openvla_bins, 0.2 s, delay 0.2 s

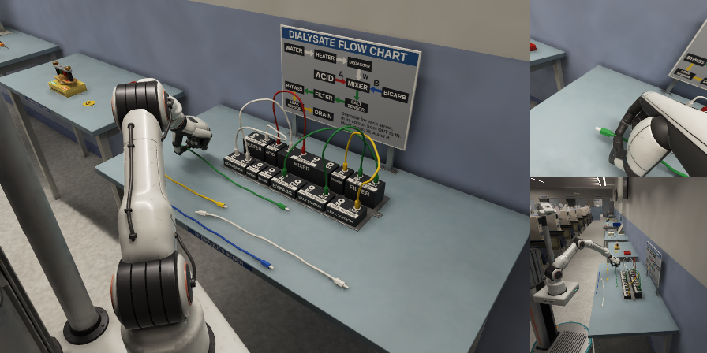R -279 -91 1530, -21 68 70, 65 -44 62, 0, tips 25 55 154, 26 75 156, 9 63 90, -14 58 81, -31 59 73. Base. Camera 836, -5 -82 -57

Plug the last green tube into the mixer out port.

155 124 96 118 132 105 0 128 129 127 129 127 127 128 128 128 127 129 128 128 128 128 128 128 128
